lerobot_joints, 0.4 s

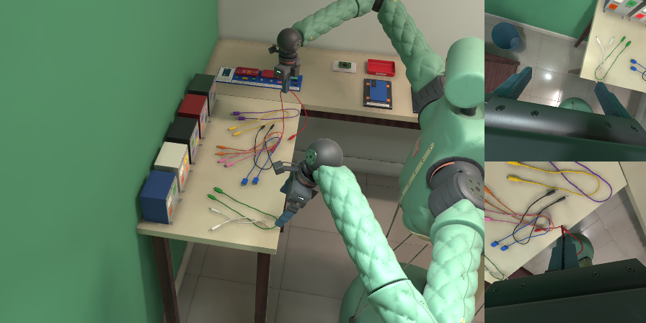R joints 125 68 -117 124 -76 88 -99, 610 -353 217, 0 0 -100, -47 -88 0, 2. L joints 118 78 -89 136 -87 92 -122, 554 359 341, 42 0 -91, 0 -100 0, 110. Torso joints 569. Base. Camera 519 1299 1366, 11 -72 -68, -99 -16 1
{"right_j1.pos": 125.1, "right_j2.pos": 67.6, "right_j3.pos": -117.3, "right_j4.pos": 123.9, "right_j5.pos": -76.5, "right_j6.pos": 87.7, "right_j7.pos": -98.9, "right_grip.pos": 2, "left_j1.pos": 118.2, "left_j2.pos": 77.9, "left_j3.pos": -89.2, "left_j4.pos": 136.2, "left_j5.pos": -86.7, "left_j6.pos": 92.0, "left_j7.pos": -121.7, "left_grip.pos": 100, "t1.pos": 569.1, "forward.pos": 0.0, "left.pos": 0.0, "turn_left.pos": 0.0}

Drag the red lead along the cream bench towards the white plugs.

{"right_j1.pos": 123.7, "right_j2.pos": 71.3, "right_j3.pos": -120.8, "right_j4.pos": 122.4, "right_j5.pos": -80.6, "right_j6.pos": 85.7, "right_j7.pos": -103.9, "right_grip.pos": 0, "left_j1.pos": 118.2, "left_j2.pos": 78.0, "left_j3.pos": -89.2, "left_j4.pos": 136.2, "left_j5.pos": -86.8, "left_j6.pos": 91.9, "left_j7.pos": -121.7, "left_grip.pos": 100, "t1.pos": 569.3, "forward.pos": 0.0, "left.pos": 0.1, "turn_left.pos": 0.0}
